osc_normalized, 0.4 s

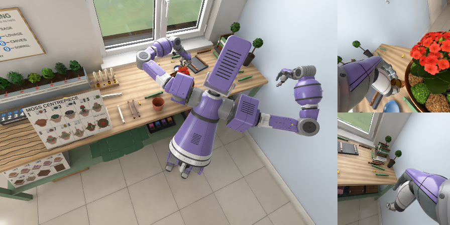R 423 -371 1156, 1 0 -100, 99 14 1, 22, tips 15 21 124, 15 73 125, 6 43 74, -10 40 66. L 476 269 983, 0 0 -100, -35 94 0, 18, tips 14 -29 124, 24 -61 125, 7 -63 125, -10 -43 55. Base. Camera -592 74 1947, 52 13 -84, 37 -93 9

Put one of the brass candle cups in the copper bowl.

[0.000, 0.000, 0.000, 0.000, 0.000, 0.000, 0.54, 0.000, 0.000, 0.000, 0.000, 0.000, 0.000, 0.000, 0.000, 0.000, 0.000, 0.000, 0.000, 0.049, -0.086, -0.042, 0.001, 0.005, -0.106, 0.94, 0.000, 0.000, 0.000, 0.000, 0.000, 0.000, 0.000, 0.000, 0.000, 0.000, 0.000, 0.000, 0.000, 0.000, 0.000]
